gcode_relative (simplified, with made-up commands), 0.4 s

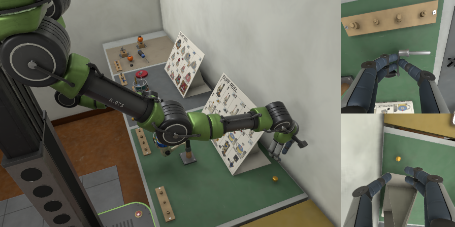R 750 -261 946, 0 0 -100, -96 -26 0, 28, tips 0 -23 145, 12 22 147, -12 22 147. L 373 206 837, 1 -1 -100, 23 97 -1, 0, tips 0 9 145, 12 -9 146, -12 -8 147. Base. Camera 217 -796 1725, 18 76 -62, 94 -31 -10

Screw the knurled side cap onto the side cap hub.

T1 G91 G1 X0.2 Y-0.3 Z-37.5 A0.0 B0.0 C0.0 S28.1
T2 G91 G1 X0.0 Y0.0 Z0.0 A0.0 B0.0 C0.0 S0.0
